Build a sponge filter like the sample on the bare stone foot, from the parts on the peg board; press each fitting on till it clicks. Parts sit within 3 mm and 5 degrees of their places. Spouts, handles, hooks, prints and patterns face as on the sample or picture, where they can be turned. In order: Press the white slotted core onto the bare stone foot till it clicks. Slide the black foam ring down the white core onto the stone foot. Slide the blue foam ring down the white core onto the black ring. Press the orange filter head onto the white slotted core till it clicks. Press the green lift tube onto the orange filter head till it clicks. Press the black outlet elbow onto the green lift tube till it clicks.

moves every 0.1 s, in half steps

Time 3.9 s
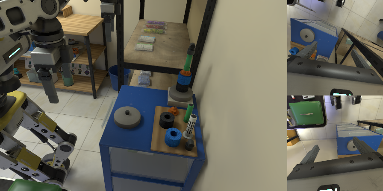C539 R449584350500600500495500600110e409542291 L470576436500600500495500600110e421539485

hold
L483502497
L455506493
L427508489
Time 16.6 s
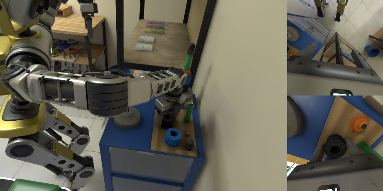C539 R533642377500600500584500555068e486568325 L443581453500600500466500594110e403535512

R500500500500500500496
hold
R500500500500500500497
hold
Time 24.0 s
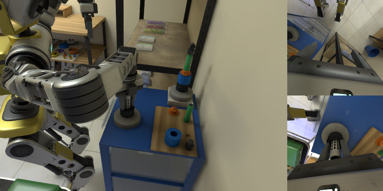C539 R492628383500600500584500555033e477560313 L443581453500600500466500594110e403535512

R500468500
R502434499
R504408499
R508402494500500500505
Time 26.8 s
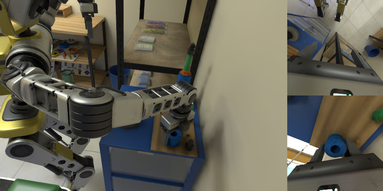C539 R537641355500600500584500555067e480571313 L443581453500600500466500594110e403535512

R500504500
hold
R500500500500500500497
R500500500500500500496
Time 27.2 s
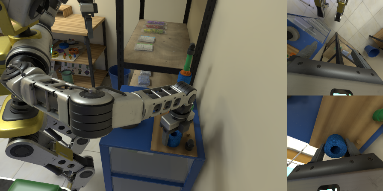C539 R537642355500600500584500555063e480571313 L443581453500600500466500594110e403535512

hold
R500500500500500500497
hold
R500500500500500500497
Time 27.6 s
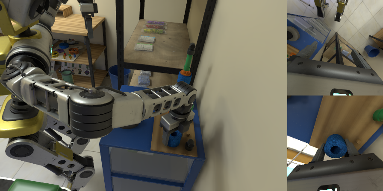C539 R537642355500600500584500555057e480571313 L443581453500600500466500594110e403535512

hold
R501500502500500500497
hold
R500500500500500500497
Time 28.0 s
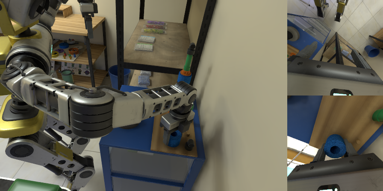C539 R537642355500600500584500555054e480571314 L443581453500600500466500594110e403535512

hold
hold
R500500500500500500497
hold
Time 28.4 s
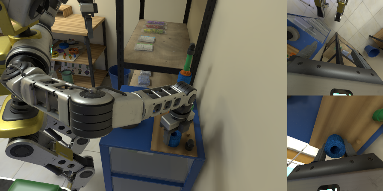C539 R537642355500600500584500555051e480571314 L443581453500600500466500594110e403535512

hold
R500496500500500500497
R500490500
R498464501
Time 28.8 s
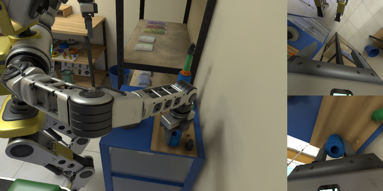C539 R537640355500600500584500555048e480571313 L443581453500600500466500594110e403535512

R495438504500500500497
R484418509e488468494
R470412517e485464493
R451420531
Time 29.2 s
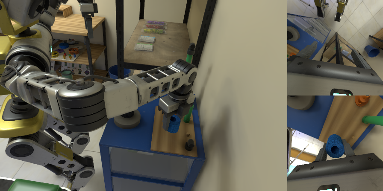C539 R532623358501600500584500555046e477565312 L443581453500600500466500594110e403535512

R435434540500500500497
R423448547
R418460551500500503496
R416464552
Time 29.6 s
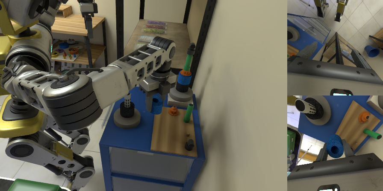C539 R516612368500600500584500555043e474561310 L443581453500600500466500594110e403535512

R415466553e491472504
R415466553
R416470552500500500497
R430488544501500502508
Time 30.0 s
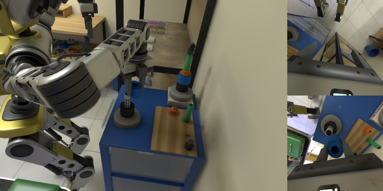C539 R498605379501600500584499555040e473555312 L443581453500600500466500594110e403535512

R446502535501500502508
R470508520
R490504507500500500508
hold
R502500499500500500508
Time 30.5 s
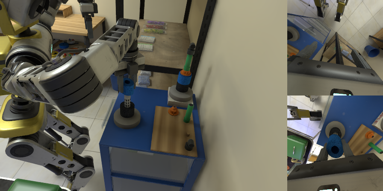C539 R493606383500600500584500555041e473554313 L443581453500600500466500594110e403535512

R502500499500500500508
hold
R500500500
R500500500500500500508
hold
R500502500500500500508
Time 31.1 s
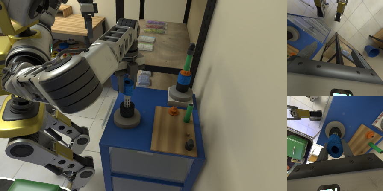C539 R493606382500600500584500555039e473554313 L443581453500600500466500594110e403535512

R500510500
R500518500500500500508
R500516500500500500508
R500510500
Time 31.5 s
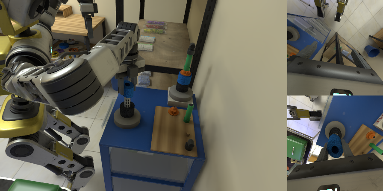C539 R493609382500600500584500554038e474555313 L443581453500600500466500594110e403535512

hold
R500502500500500500515
hold
hold
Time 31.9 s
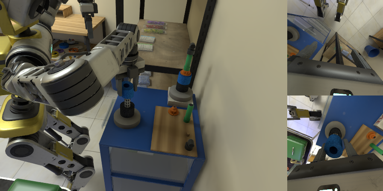C539 R493610382500600500584500554053e474555313 L443581453500600500466500594110e403535512

hold
R500500500
hold
R500500500500500500511
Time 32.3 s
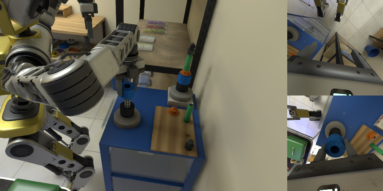C539 R493610382500600500584500554053e474555313 L443581453500600500466500594110e403535512

hold
hold
hold
R500482500
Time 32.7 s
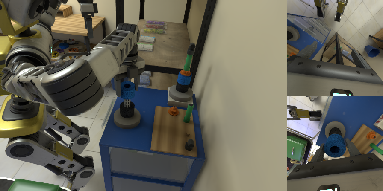C539 R493609382500600500584500554064e474555313 L443581453500600500466500594110e403535512

R500446500
R498434501e488474504
R498460501e492480503
hold
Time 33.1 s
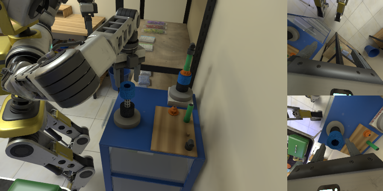C539 R492599383500600500584500554064e472551314 L443581453500600500466500594110e403535512

R502500499
R502502499500500500494
R500500500
hold
hold
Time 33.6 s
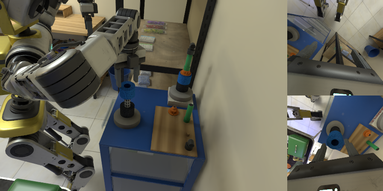C539 R493599382500600500584500554058e472551314 L443581453500600500466500594110e403534512

R500500500500500500475
hold
hold
hold
R500502500
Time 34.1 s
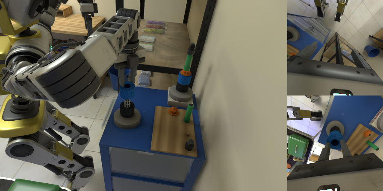C539 R493599383500600500584500554033e472551314 L443581453500600500466500594110e403534512

R500520500
R500542500
R500558500
R499568498
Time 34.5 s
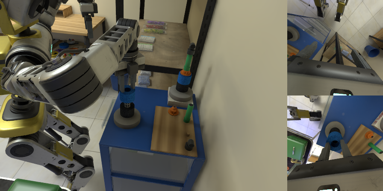C539 R493608383501600500584499554033e473554313 L443581453500600500466500594110e403534512

R500566497
R500556497e505514496
R499534498
R499516498
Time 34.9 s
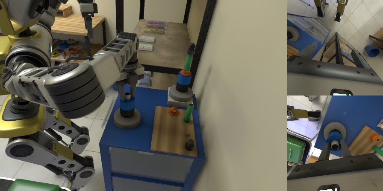C539 R493616383500600500584499554033e475557313 L443581453500600500466500594110e403535512

hold
hold
R502470499
R508436501
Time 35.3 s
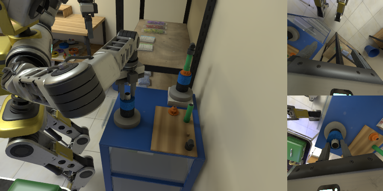C539 R493612383500600500584500554033e474556313 L444581453500600500466500594110e403535512

R533424508500498500500
R558440514500496500504
R579484519e521486542
R589528523500498500503e529498546
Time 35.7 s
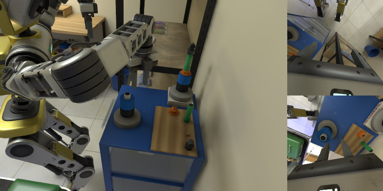C539 R506604386500600500583500556040e476552319 L443581453500600500466500594110e403535512

R594552523
R594558523
R594558523
R592558524500498497505
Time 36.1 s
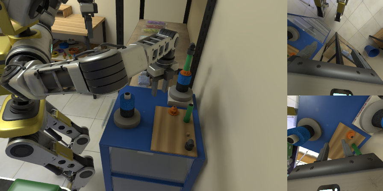C539 R526616391499600500583501556045e485556330 L443581453500600500466500594110e403535512

R591562522
R585564521502498499500
R565566517500498500500
R543562511
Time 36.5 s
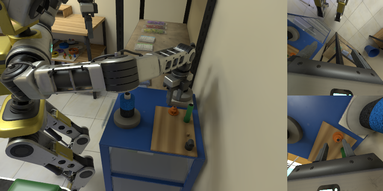C539 R542629395499600500582501558045e491565343 L444581453500600500466500594110e403535512

R521540505
hold
hold
hold
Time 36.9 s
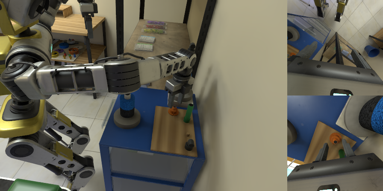C539 R543633395500600500582500558045e492568345 L443581453500600500466500594110e403535512

R502520499
R502538499e502510503
R500544500
R501538502
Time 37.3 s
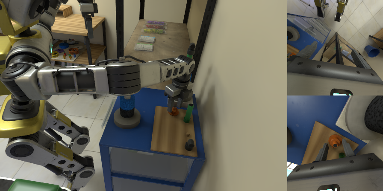C539 R543640395500600500582500558045e493570346 L443581453500600500466500594110e403535512

R500526500
R500512500
hold
hold
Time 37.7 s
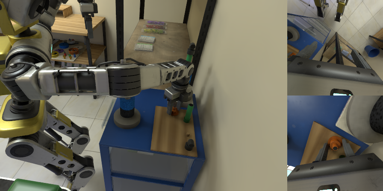C539 R543642395500600500582500558045e493572346 L443581453500600500466500594110e403535512

R500500500500500500460
R500500500500500500460
R500500500500500500464
hold
R500496500
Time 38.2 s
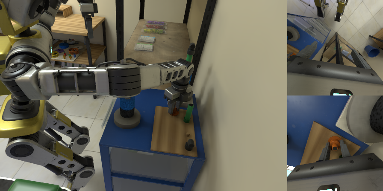C539 R543642395500600500582500558030e493572346 L443581453500600500466500594110e403535512

R500472500
R494442499
R482420496
R466412491500498500500
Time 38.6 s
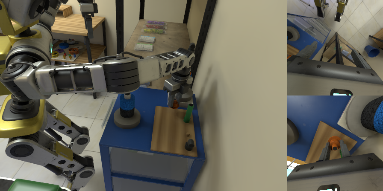C539 R541629395500600500582500558030e492567344 L443581453500600500466500594110e403535512

R442420486
R423436480e470458440
R411450477e465462436
R405458476
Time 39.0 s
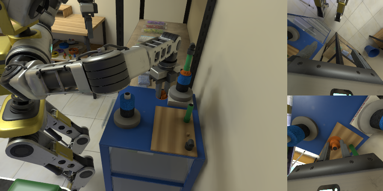C539 R524616390501600500581499558030e486557332 L443581453500600500466500594110e403535512

R403464477
R405464476
R402464475
R405468476e464488455
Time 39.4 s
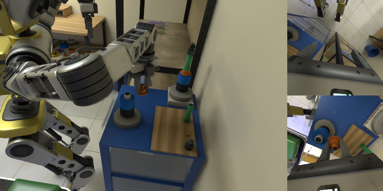C539 R504608385501600500581499558030e478555319 L443581453500600500466500594110e403535512

R419486481e470492463
R437502485
R466506491500498503500
R489502498
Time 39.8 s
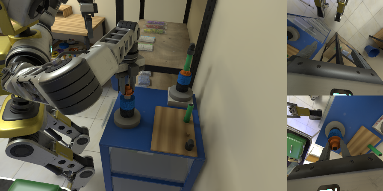C539 R493608382500600500581500559030e473554313 L443581453500600500466500594110e403535512

R498502501500500500500
hold
hold
R502506499
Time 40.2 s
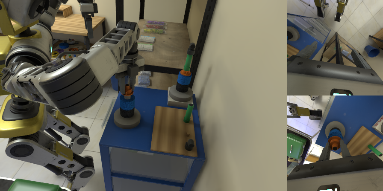C539 R493608382500600500581500559030e473554313 L443581453500600500466500594110e403535512

R502516499
R500524500
R500528500
R500532500
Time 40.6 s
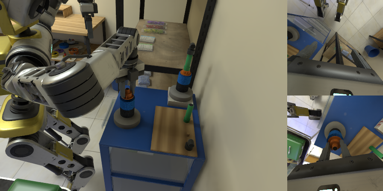C539 R493613383500600500581500559030e474556313 L443581453500600500466500594110e403535512

R500534500
R499536498
R500542497
R500542497
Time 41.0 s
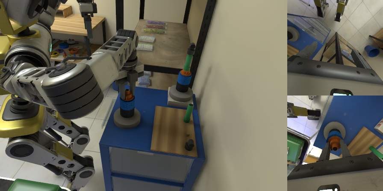C539 R493614383502600501581498559031e474557312 L443581453500600500466500594110e403535512

R500536497
R500518497
R500500497
R499496498
